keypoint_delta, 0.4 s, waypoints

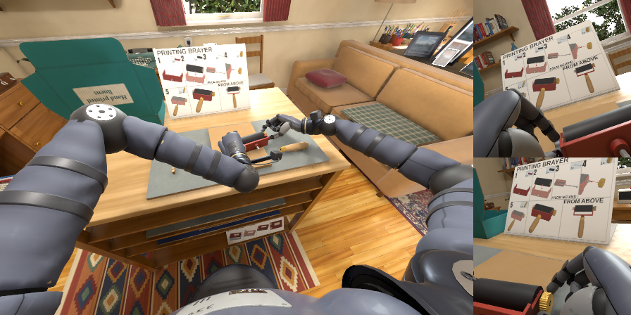R 120 412 496, -75 64 -13, -38 -26 89, 11, tips 15 29 124, 16 67 125, 7 43 66, -9 41 59, -21 40 53. L 1 410 435, 5 73 68, 41 61 -68, 1, tips 15 -36 124, 16 -59 125, 7 -45 65, -10 -42 58, -22 -41 52. Head -8 49. Camera 464, 0 75 67, 100 0 0

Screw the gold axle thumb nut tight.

R498499505498498502506506483t500509498i500493499m500500502r499499502l500500503 L500502501498498502501504496t502491497i502513495m500500500r500500500l500500500
